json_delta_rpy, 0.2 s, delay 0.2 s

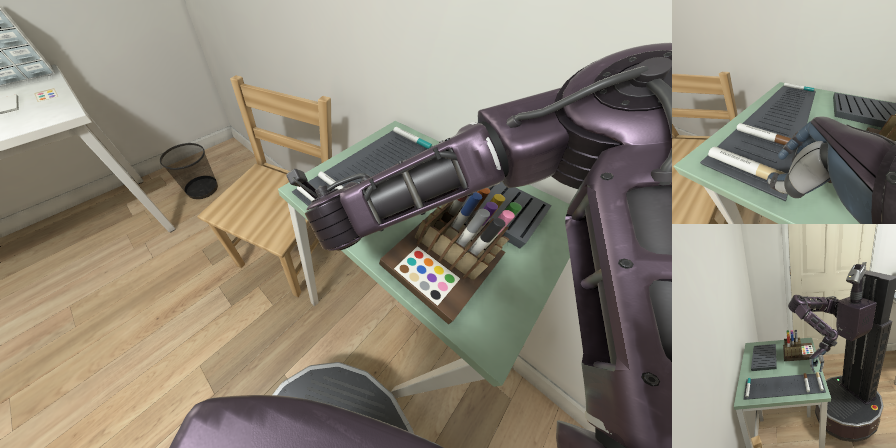R 445 122 41, 30 50 -81, 86 -50 0, 11, tips 12 22 104, 13 56 106, 5 36 62, -8 34 56, -18 33 50. Base. Camera 123 21 410, 59 17 -79, 28 -96 0

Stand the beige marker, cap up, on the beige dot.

{"arm": {"position": {"x": -1.0, "y": 0.2, "z": -1.8}, "rotation": {"roll": -0.9, "pitch": 0.5, "yaw": -0.2}, "grip": 0.15}}
